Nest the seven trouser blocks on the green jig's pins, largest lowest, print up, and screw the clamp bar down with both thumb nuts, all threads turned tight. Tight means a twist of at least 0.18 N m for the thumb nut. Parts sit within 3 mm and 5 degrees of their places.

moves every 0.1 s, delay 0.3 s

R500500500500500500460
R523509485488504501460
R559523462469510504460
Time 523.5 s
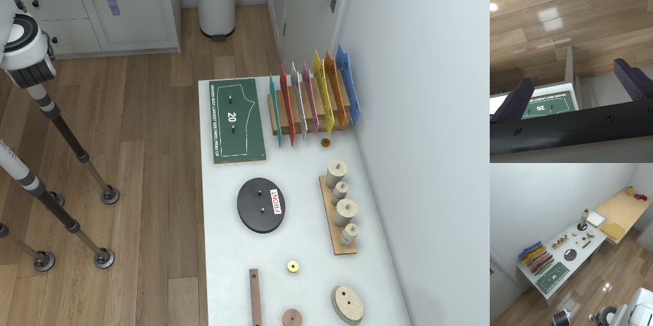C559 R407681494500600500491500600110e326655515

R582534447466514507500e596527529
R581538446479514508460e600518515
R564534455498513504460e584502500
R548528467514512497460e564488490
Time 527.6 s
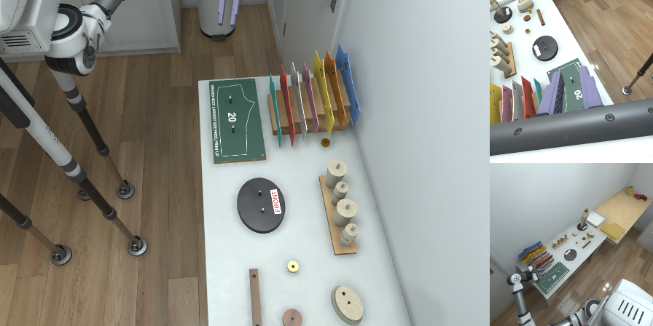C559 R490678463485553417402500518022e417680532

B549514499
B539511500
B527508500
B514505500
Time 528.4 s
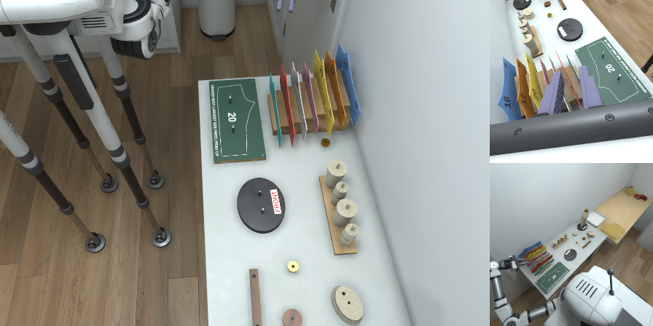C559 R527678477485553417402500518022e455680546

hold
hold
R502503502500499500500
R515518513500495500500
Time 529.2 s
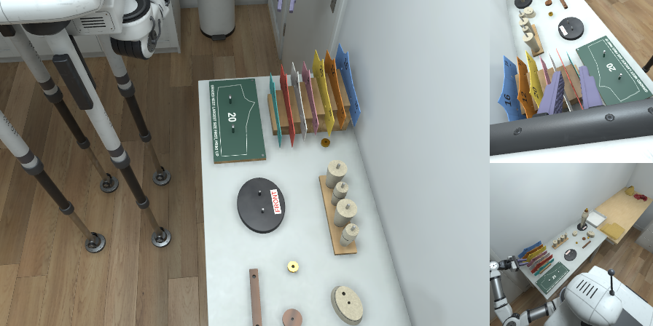C559 R528680479487553416401500516022e454681546

R537542531500488500500e508515496
R524528521500492500500e504507498
Re503505499
hold
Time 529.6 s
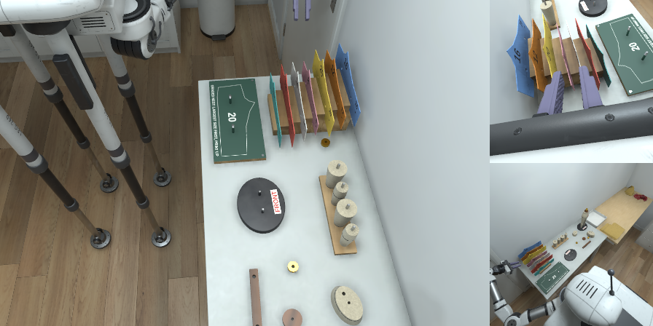C559 R544698492501553415400500499022e457690545

hold
hold
hold
R507520485
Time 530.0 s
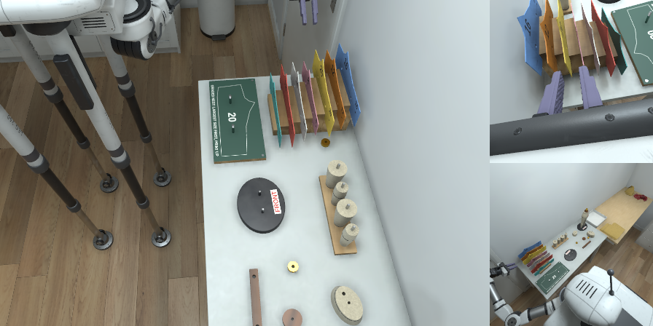C559 R550705497506553415400500492022e458692544

R513539470
R515545463
R512535467
R507524472500499500500
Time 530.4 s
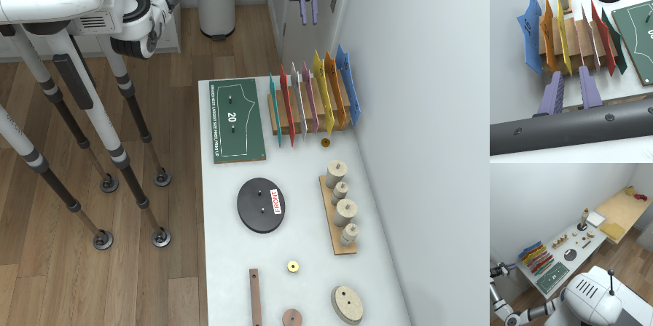C559 R550705497507553415400500492022e459693544

R503518477e502506498
R501510486e500501500
Re501499500
hold
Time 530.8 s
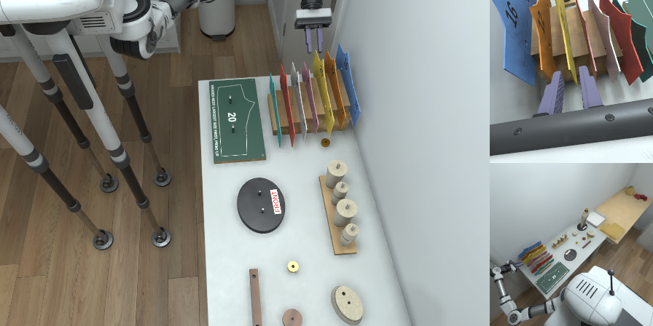C559 R555722481506553415400500492022e463702541

hold
hold
R500500500500500500478
hold
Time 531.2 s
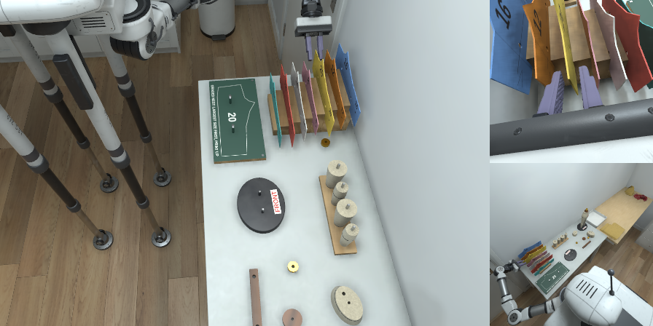C559 R556725478507553415400500492022e463702541

hold
hold
hold
hold
R500493501
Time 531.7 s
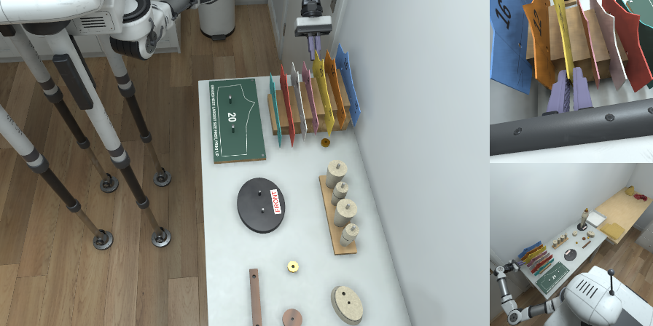C559 R556725478507553415400500492002e463702541

R500481502
R500469503
R500462503
R497458503500500502500
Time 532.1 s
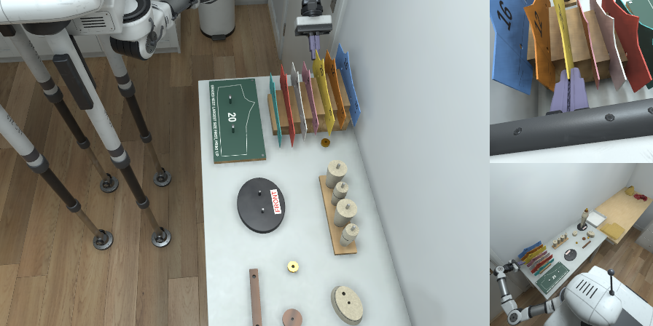C559 R556723478507553415400499492001e463702541

R491457501500500505500
R479466499499500511500
R465482496499499519500
R452500495498499526500e477491511
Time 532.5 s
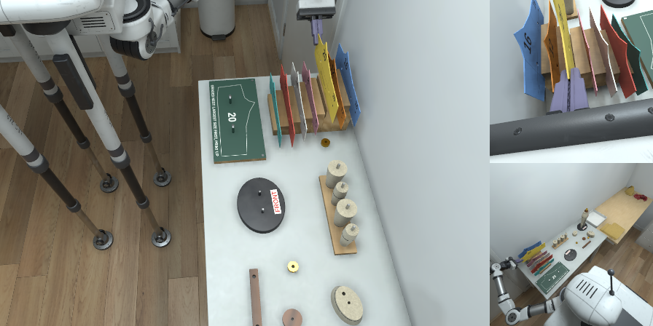C559 R555710479506553416400499492001e464694541

R444512494498499530500
R442521494498498532500
R442526493499499534500
R443530493498499534500
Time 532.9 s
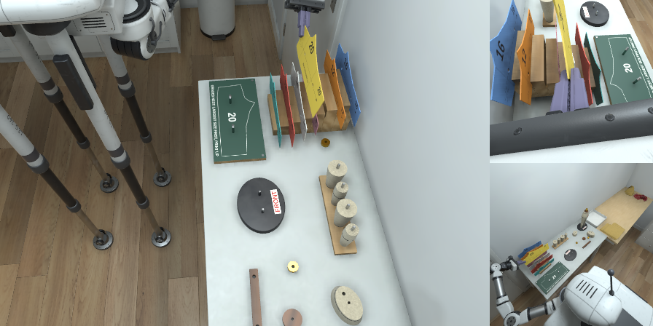C559 R543701478495553415404475491001e459688544

R444531493498499534500e472510507
R446532494498499533500e472509506
R447531493498499533500e476508504
R451532493499499532500e478511503
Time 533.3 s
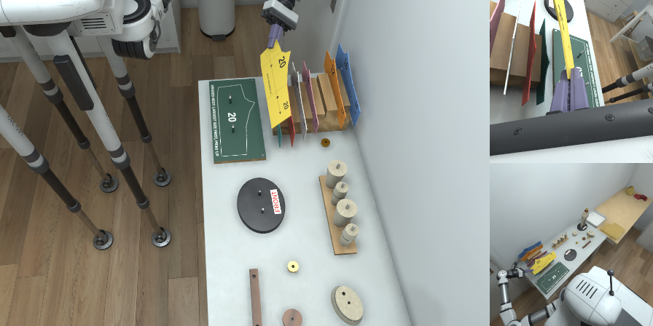C559 R517712475472543414428431489001e448690548

R457531494499499529500e481510502
R468531496499499523500
R480530498499499514500
R490524499500500507500
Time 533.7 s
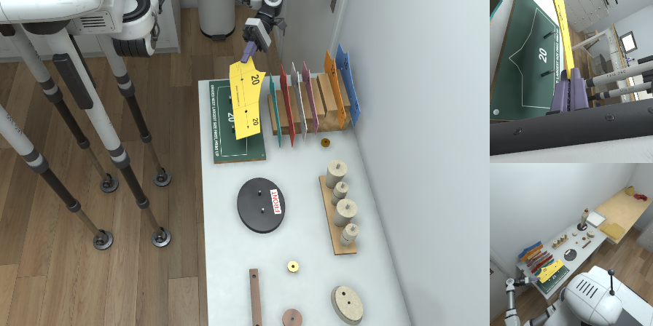C559 R496725473458525413466407489001e437694550

hold
R500503500
R500500500
hold
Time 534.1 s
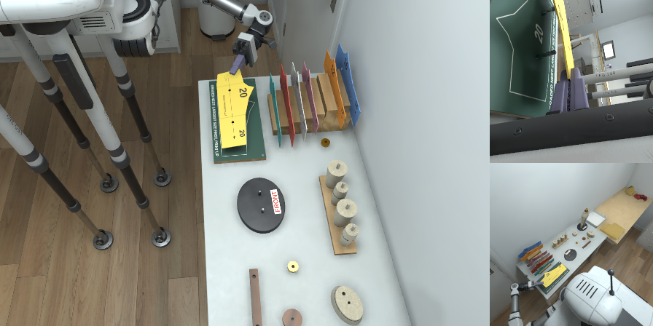C559 R489735472455516412484402490001e433699550

R500500500
R500503500
R500506499
R501507499499500500500
R501506500
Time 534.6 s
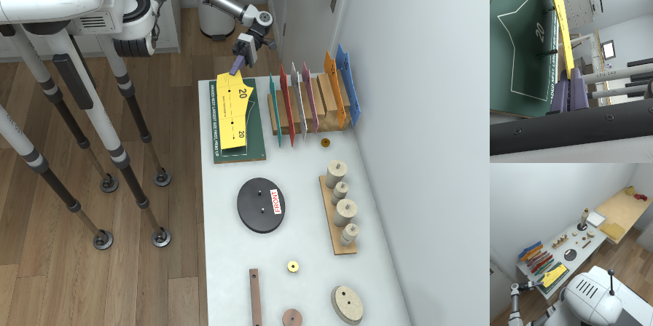C559 R489735472455517412484402490001e433699550

R502504501
R503502502
R503501502
R502502501
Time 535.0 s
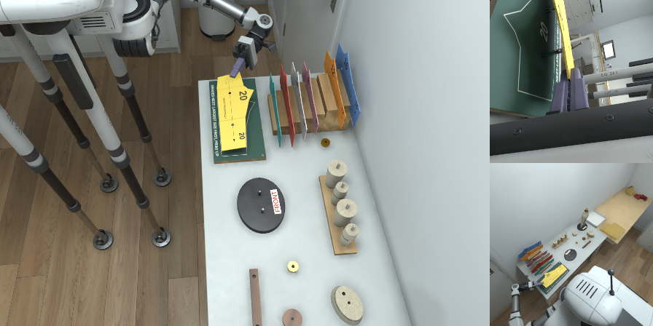C559 R489738472455516412484402490001e434701550

R499502500
R497503498
R497505498
R499506499
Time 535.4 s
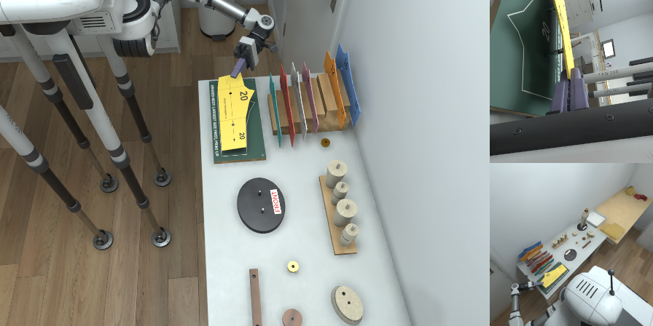C559 R490739472454516413484402491001e435701550

R502506501
R504504502
R502503501
R500502500
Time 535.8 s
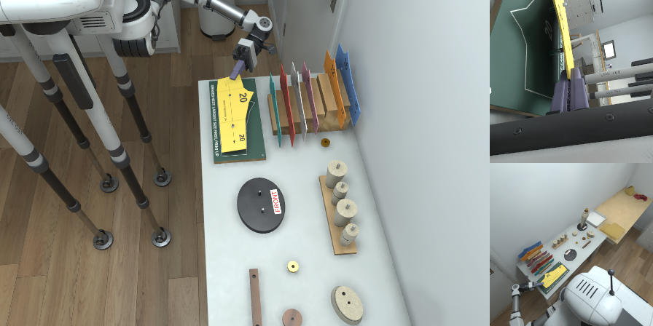C559 R489741472455516412484402491001e434702550

R500502500
hold
hold
hold
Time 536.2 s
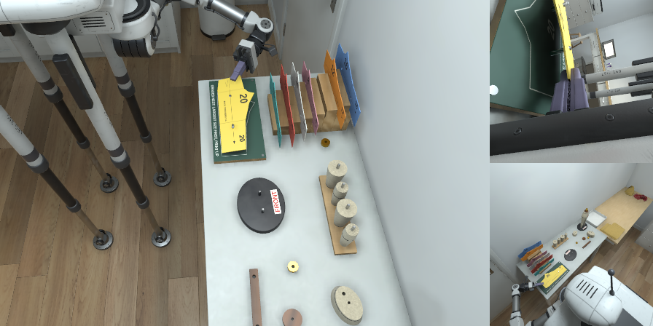C559 R489742472455516412484402491001e435703550

R500500500500500499512
hold
R500500500500500500500
hold
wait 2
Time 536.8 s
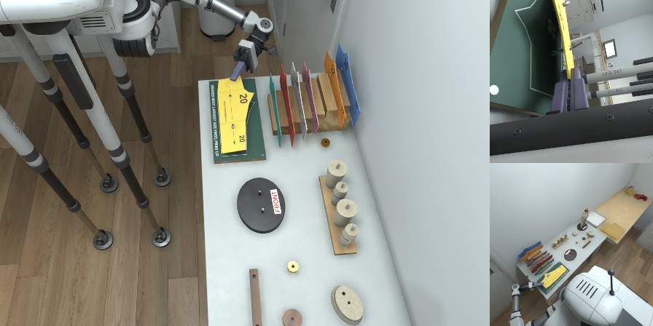C559 R489742472455516412483402491001e434703550

R501503501504500500500
R502508503510499499500
R503511506515498499500
R503512508516498499500
R505509512514498499500
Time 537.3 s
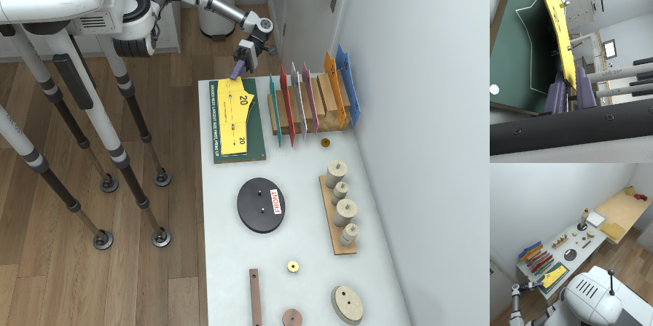C559 R489742472455518413483402489013e435703550

R509504518510499499500
R509499518506500499500
R505499510
hold
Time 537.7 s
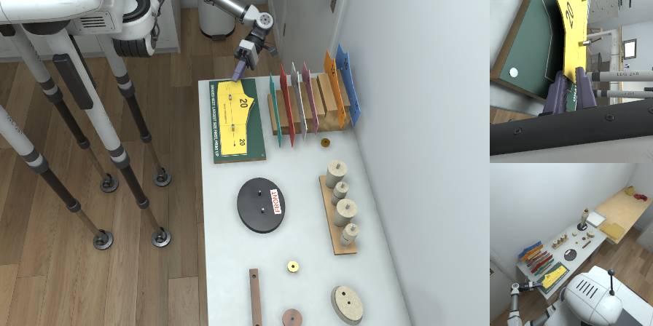C559 R491747475457536417482407469013e435695551

hold
hold
hold
hold
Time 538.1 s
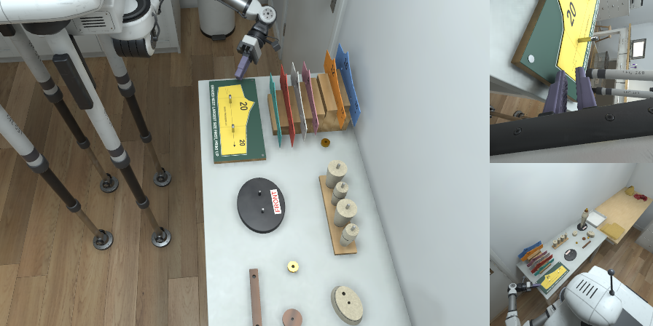C559 R493747480458540419482409464013e437692551

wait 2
R510495501497500488509e495500501
R520490503494501477500
R525488504493502471500
R526490505492502471500
R526491504492501471500
R526491504492501471500
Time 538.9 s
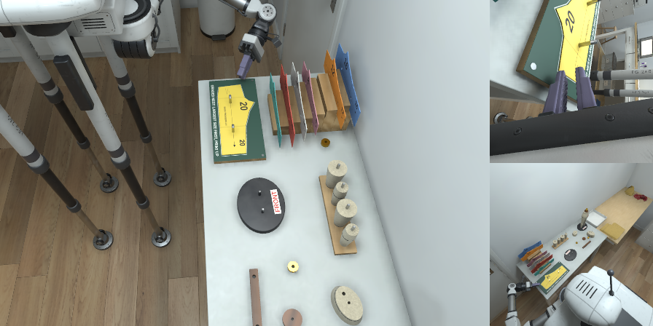C559 R497745480463543417468411468013e435693551

R525491504492501471500
R526491504492502471500
R526490504492502471500
R525490504492502471500
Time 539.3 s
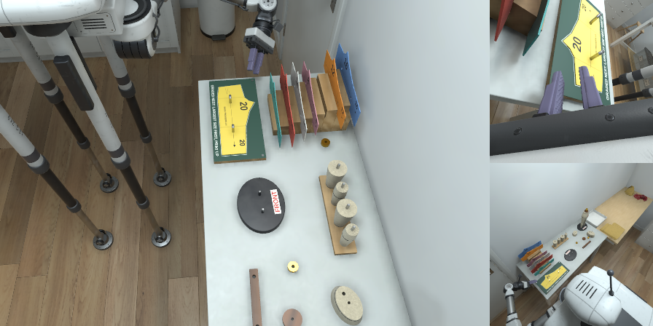C559 R507741482479545413434428478022e432701550

R525490503492501472500e502524492
R524490503493501472500
R522491500494501474500
R519494497494501478500
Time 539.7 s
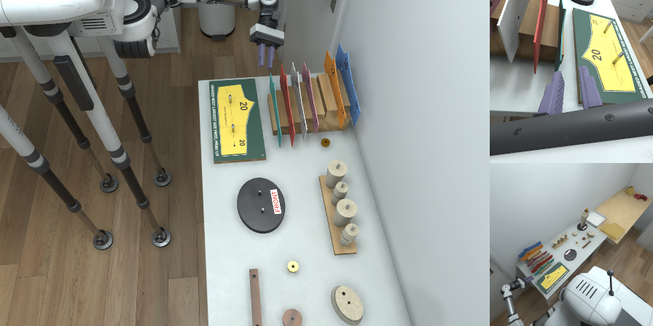C559 R516737483493541409412454486022e431712548

R514498491496501485500
R509502485497501491500
R505504479
R503505479
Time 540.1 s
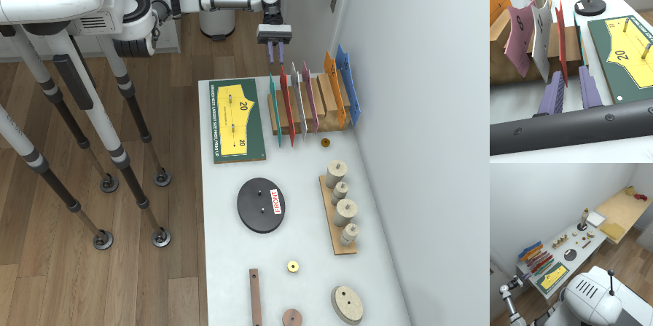C559 R527733483506530405401492491022e433721545

R501504486
hold
R500500499
hold
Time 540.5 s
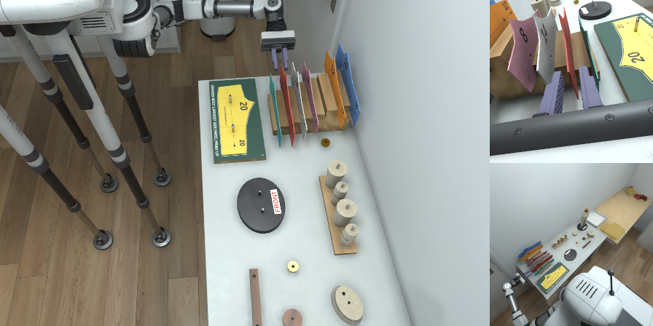C559 R529735476507527404400500492022e436725542

hold
R500500500500500500478
hold
hold
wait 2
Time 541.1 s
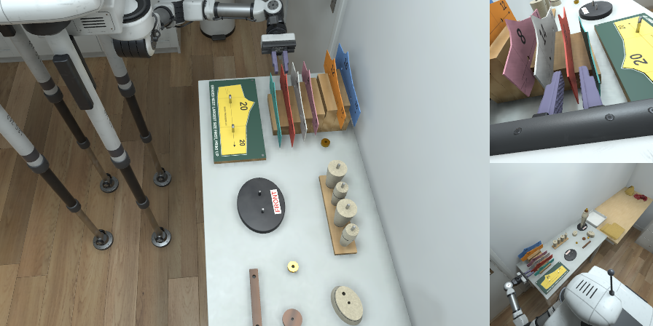C559 R529735475507527404400499492022e436726542

hold
R500494501
R500483502
R500472503
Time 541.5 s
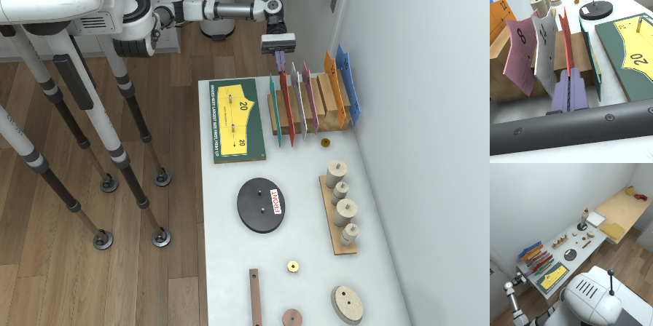C559 R529735475507527404400500492001e436726542

R499465504
R499460504e501477509
R498455503500500501500e502475509
R493459500500500506500
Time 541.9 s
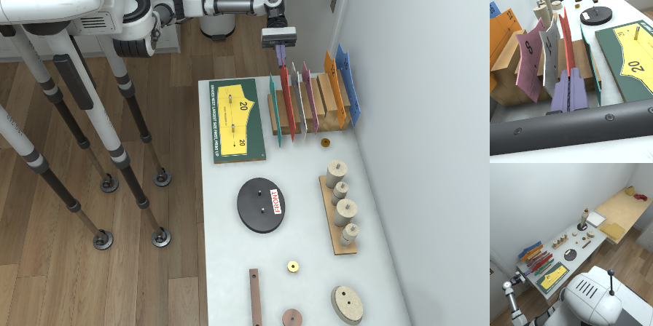C559 R529728476507528404400499492001e436723543

R486471498499499512500
R479488497498499519500
R473504497498499524500
R469513496498499528500
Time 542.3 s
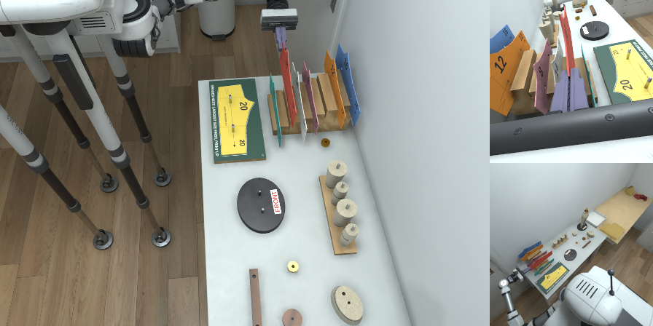C559 R528713477507528404400496492001e437714547

R467518495499499530500e480490504
R467519495499499530500e480487504
R469519496499499530500
R470518496498499530500
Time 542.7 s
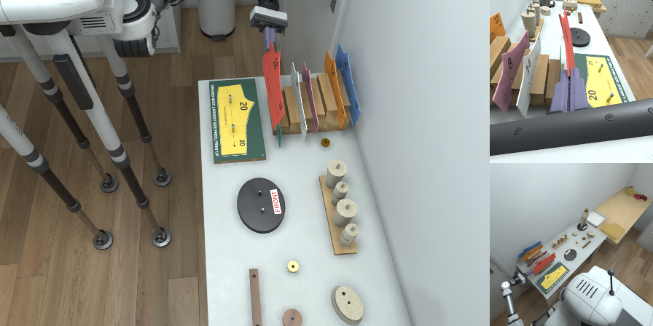C559 R518712475499528404407466491001e431709549

R471518496498499530500
R472518496499499530500
R473518495499499530500
R476518496499499529500
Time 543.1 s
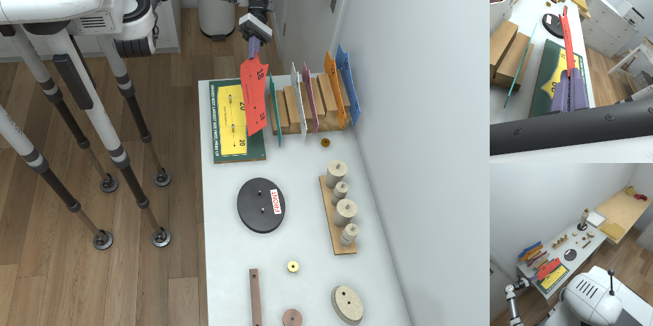C559 R504720473489523403433426490001e423705550

R480519497499499526500e495492501
R485521497499499519500e497494501
R491524498500500512500e501502500
R496520499
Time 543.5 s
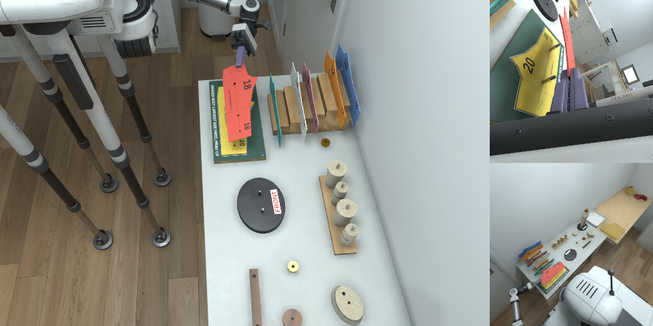C559 R494727472483517403464407490001e418702550

R499511500
R500503500500500500500
hold
hold
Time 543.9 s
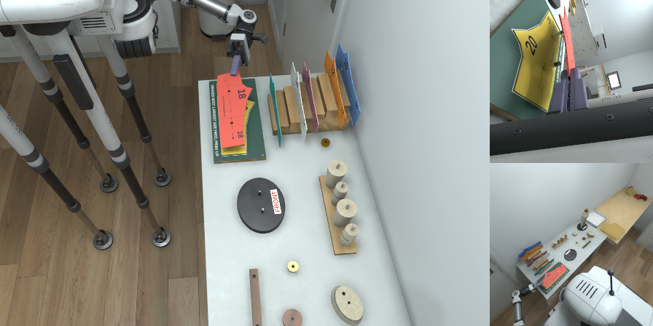C559 R490736471480513403483402491001e418702551

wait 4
R501501500
R501502500
R501504500
R501505500
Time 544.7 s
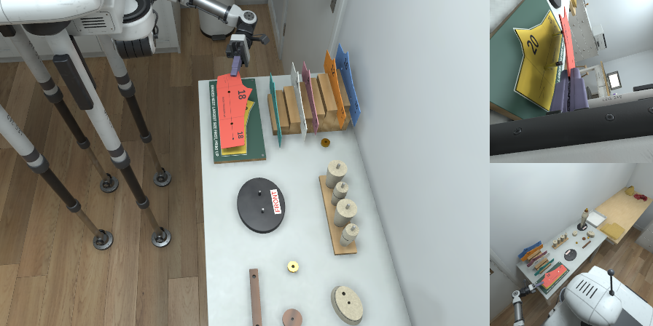C559 R490736471480513403483402490001e418703550

R502504501
R503502502
R503501502
R502501501
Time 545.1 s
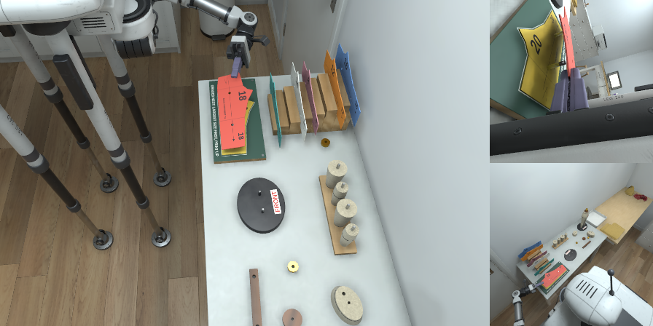C559 R490737471480513403483402490001e419704550

R499502500
R496504499
R496505498
R499506499
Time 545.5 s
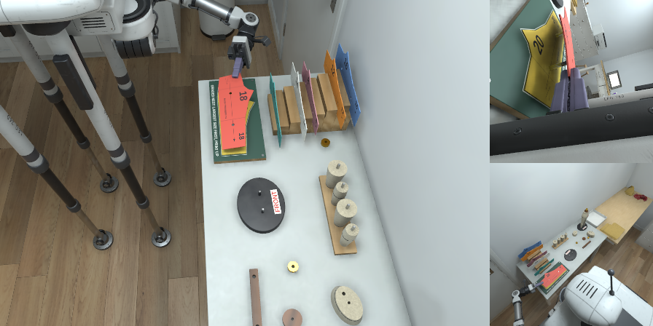C559 R491738472480513403483402491001e420704550

R502505501
R504504502
R502503501
R500503500
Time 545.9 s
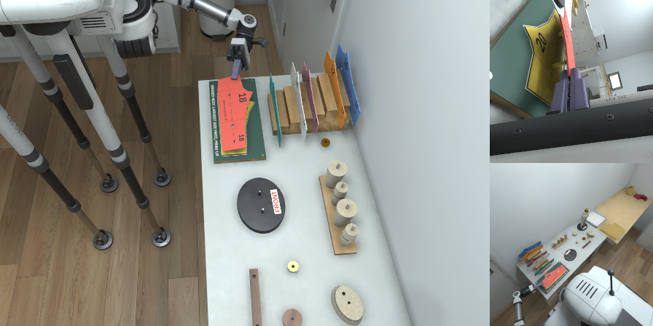C559 R490740471481513403483402491001e418705550

hold
hold
hold
R500500500501500500512
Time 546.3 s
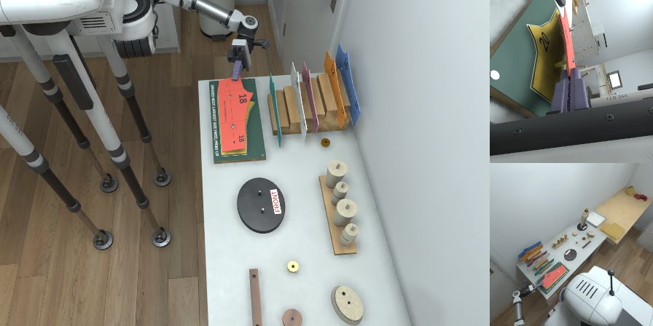C559 R491741471480512403483402491001e420706550

hold
hold
hold
hold
hold
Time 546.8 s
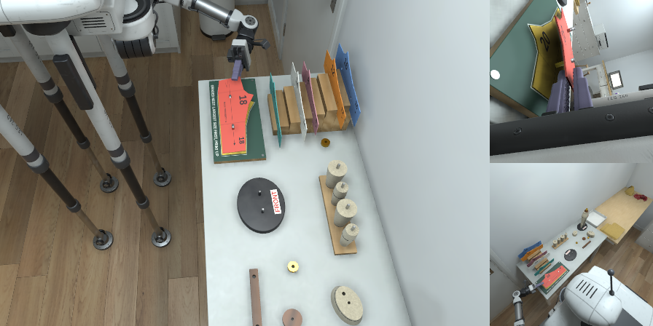C559 R491741471480514403483402490013e420705550

R500502501502499501500
R501505502508498503500
R501508504512498504500
R501509504514499505500
R501509505514499504500
R501507508513498504500
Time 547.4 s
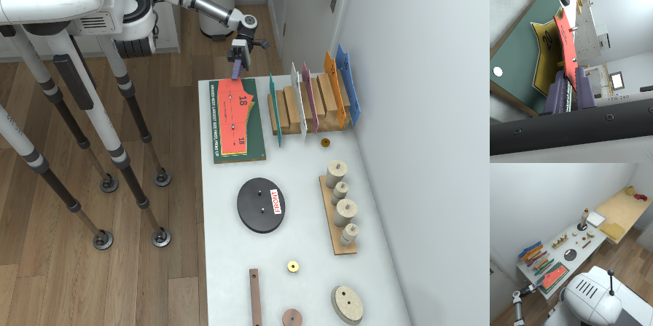C559 R491742472481517403485402485013e419703550

R502504513510498503500
R503501519507499501500
R504499517505500500500
R502499510
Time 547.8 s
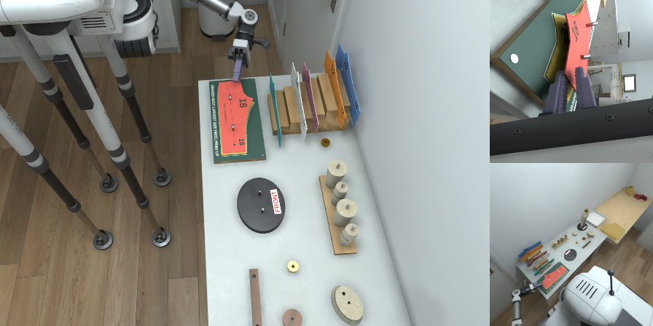C559 R491746474482534408491406467013e421694552

hold
hold
hold
R522491503501503488515
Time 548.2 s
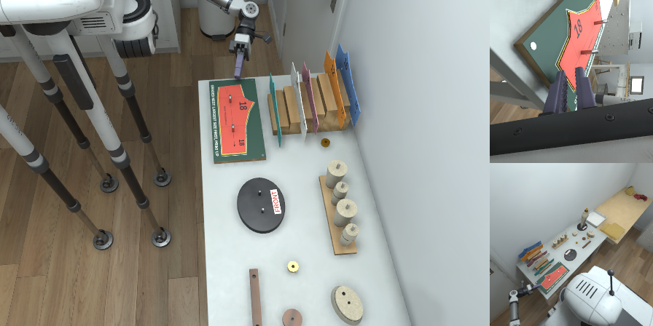C559 R493746480482541411493409460013e422689552

R544481505502506476500
R557476506503508470500e531502499
R557476506503508470500
R557476506503507470500
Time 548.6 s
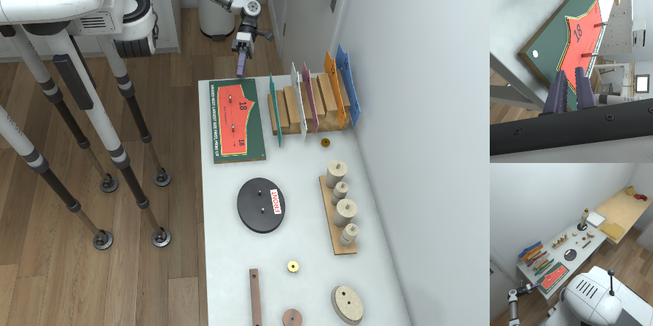C559 R498744481484543411482410459013e422690552

R557476506503507470500
R557475506503507470500
R557475507503507470500
R557475507503507469500e531502492
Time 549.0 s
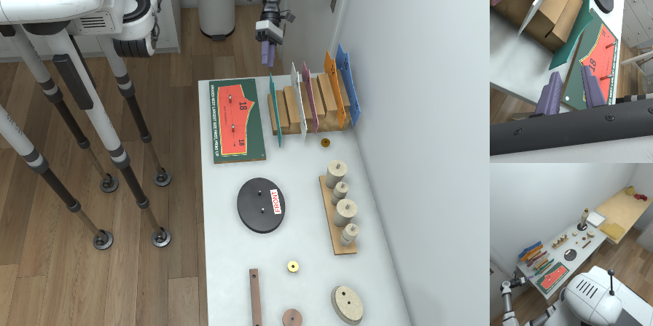C559 R521734483494551414443428460028e435691551

R557475506503507469500
R557475506503507470500
R556476505503506471500
R551479503503505474500
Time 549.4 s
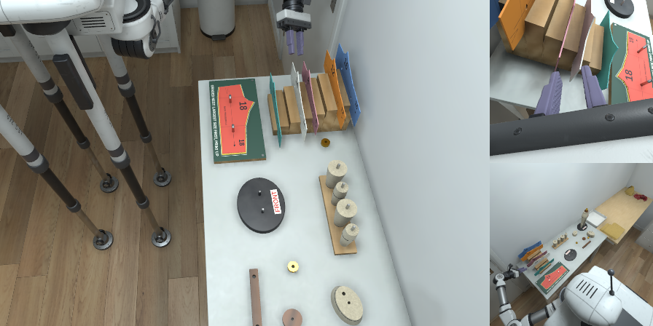C559 R544724486508554416415460466028e448693548

R543484500503504478500
R530492495502503485500
R519500491501502492500
R510505488500501497500
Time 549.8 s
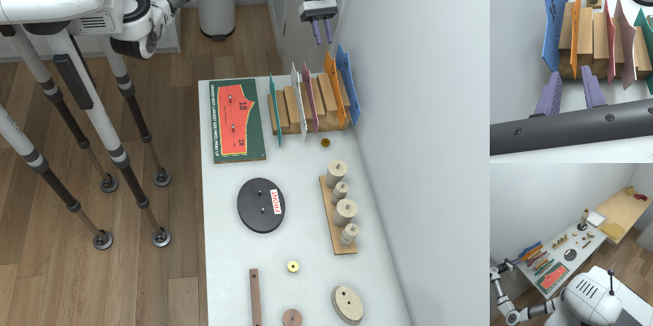C559 R563716487519552417404492473028e462694542

R506508486
R505511484
R504510485
R503505491
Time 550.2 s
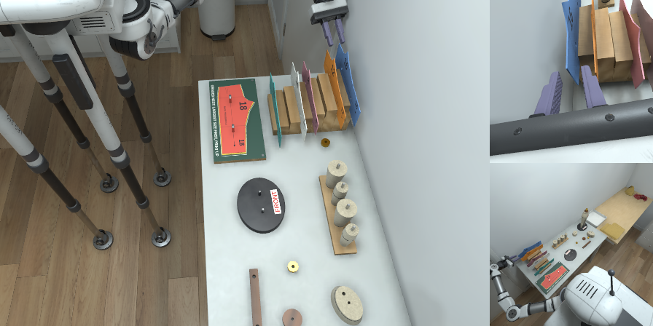C559 R572714484525550417403507475028e468696539

R501502497500500500500
hold
hold
hold
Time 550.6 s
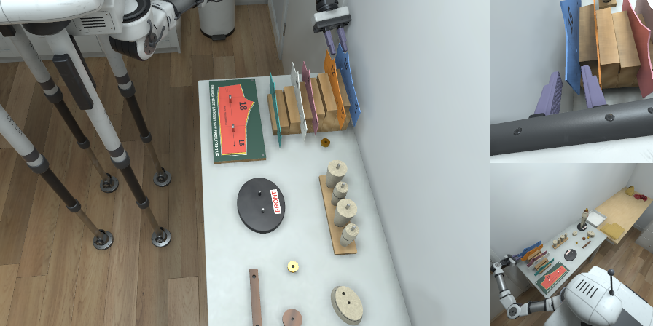C559 R574718478524550417403506476028e470698537

R500499500500500500472
hold
hold
hold
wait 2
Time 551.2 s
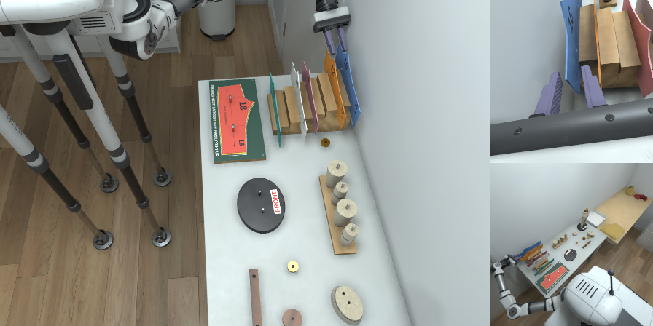C559 R574718479524550417403507476028e470698537

hold
hold
R502494499
R501484498
